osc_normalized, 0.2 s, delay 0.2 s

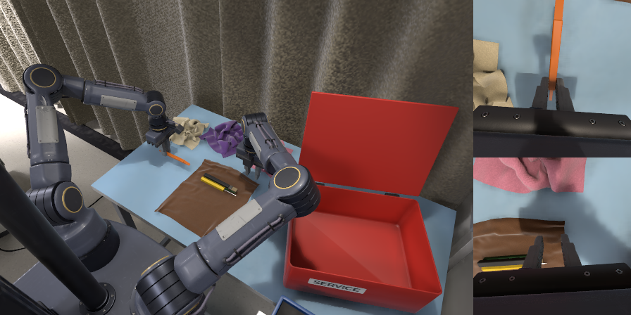R 555 -117 63, 0 0 -100, 1 -100 0, 27. L 481 228 50, 0 0 -100, -100 -3 0, 11. Base. Camera -66 -451 868, 59 38 -72, 54 -84 0

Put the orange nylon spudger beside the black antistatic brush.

[0.000, 0.000, 0.000, 0.000, 0.000, 0.000, 0.51, 0.002, -0.223, 0.003, 0.000, 0.000, 0.000, 0.84, 0.000, 0.000, 0.000]
